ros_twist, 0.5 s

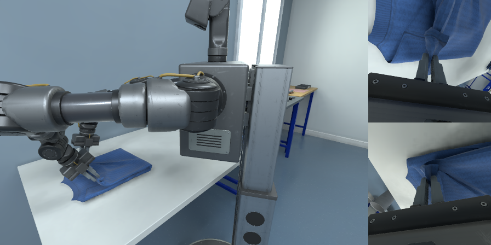R 668 14 71, 15 27 -95, -47 -83 -31, 8. L 513 122 70, -26 -45 -85, -42 -74 52, 8. Base. Camera -13 662 531, 25 -91 -33, -97 -26 -1

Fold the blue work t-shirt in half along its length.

right_twist: {linear: {x: 0.014, y: 0.022, z: -0.041}, angular: {x: 0.00, y: 0.00, z: 0.00}}
right_gripper: {position: 0.007}
left_twist: {linear: {x: 0.012, y: 0.024, z: -0.042}, angular: {x: -0.01, y: 0.02, z: 0.00}}
left_gripper: {position: 0.007}
cmd_vel: {linear: {x: 0.000, y: 0.000}, angular: {z: 0.000}}
